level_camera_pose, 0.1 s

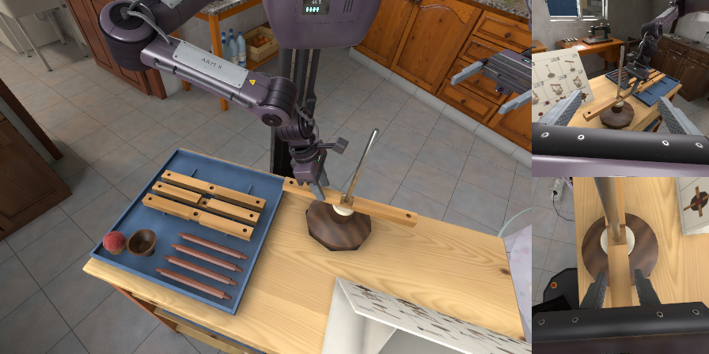R 153 558 422, 42 89 -16, -34 0 -94, 40. L 472 330 517, -87 26 -41, -43 0 90, 110. Base. Camera 690, 1 77 64, 100 -1 0
R538639355542589484466500406040 L618582379413526459457500590110 B500500500

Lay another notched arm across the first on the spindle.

R533633357542589484466500406040
